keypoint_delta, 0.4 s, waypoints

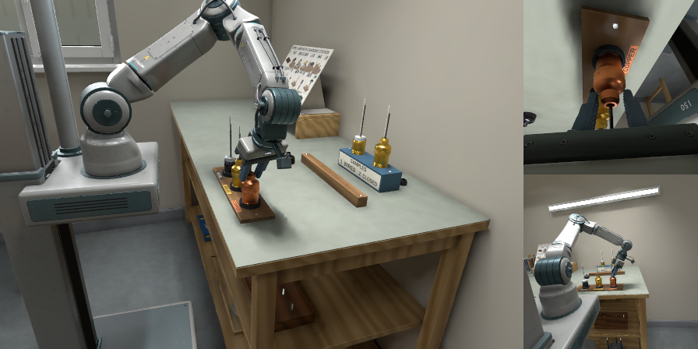R -20 335 792, -27 86 43, -84 0 -54, 34. Base. Camera 432, 1 39 92, 100 -2 0

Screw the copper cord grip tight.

R528499551401501419491501379 B500500500
